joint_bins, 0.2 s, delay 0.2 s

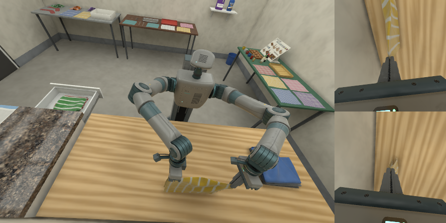R joints 121 19 -114 68 -67 80 -46, 760 -136 1065, 21 1 -98, -98 -1 -21, 2. L joints 115 26 -102 72 103 -87 -46, 756 186 1063, 22 0 -98, -98 0 -22, 2. Torso joints 591. Base. Camera 897 -217 1752, -63 3 -77, -9 99 11

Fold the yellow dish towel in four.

128 133 121 146 122 114 140 0 125 134 126 143 121 136 138 0 128 128 128 128
